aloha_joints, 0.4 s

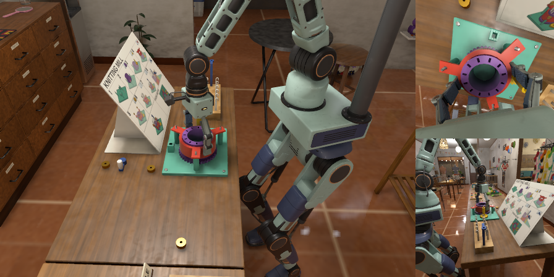R joints -13 21 -14 127 10 33 -19, 405 4 920, 0 0 -100, 18 -98 0, 119. Torso joints 378. Base. Camera 617 771 1573, -24 -74 -63, -95 30 0
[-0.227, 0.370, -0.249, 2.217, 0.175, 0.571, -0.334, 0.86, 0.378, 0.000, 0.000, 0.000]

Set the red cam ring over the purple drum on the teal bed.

[-0.229, 0.372, -0.249, 2.220, 0.174, 0.564, -0.333, 0.95, 0.378, 0.000, 0.000, 0.000]
